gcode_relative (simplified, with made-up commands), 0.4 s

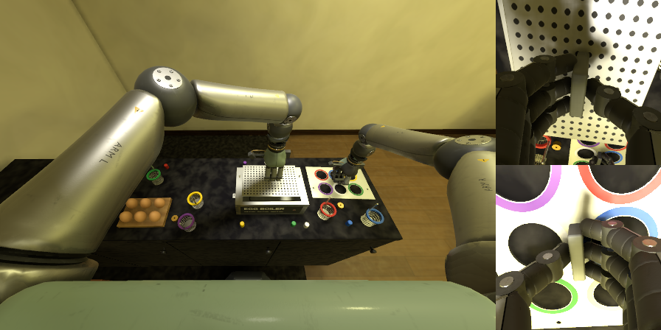R 595 -469 903, 0 -1 -100, 100 -4 0, 6, tips 0 -13 144, 23 10 146, 0 10 146, -23 10 146. L 518 -99 1058, -9 1 -100, 100 -1 -9, 5, tips 0 13 144, 23 -10 146, 0 -10 146, -23 -9 146. Base. Head 0 52. Camera 133 -4 1613, 62 0 -79, 0 -100 0

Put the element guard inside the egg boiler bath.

T1 G91 G1 X0.0 Y0.0 Z0.0 A0.0 B0.0 C0.0 S0.0
T2 G91 G1 X-3.3 Y-2.4 Z-8.6 A0.3 B0.1 C0.8 S0.0
T2 M100 (thumb) 0.0 1.0 1.1
T2 M100 (index) 0.0 1.1 -0.8
